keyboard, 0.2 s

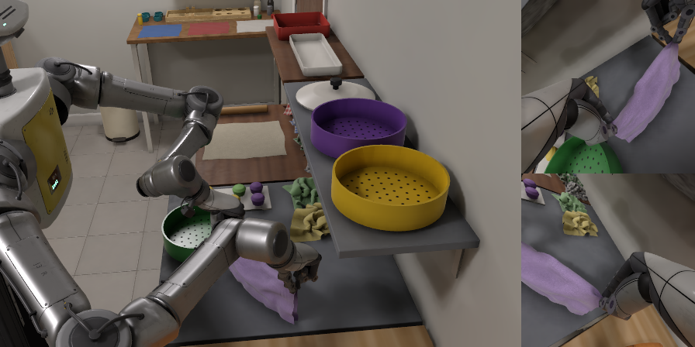R 55 801 800, 0 100 0, 72 0 70, 0, tips 17 43 133, 18 58 134, 7 48 67, -12 47 60. L -98 803 967, 0 100 0, -95 0 -33, 0, tips 17 -43 134, 18 -58 135, 7 -48 68, -11 -46 60. Base. Camera 919, -1 54 84, 100 3 0

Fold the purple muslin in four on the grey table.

R> d12 f8 w7 q3 L> d4 f8 s1 q2
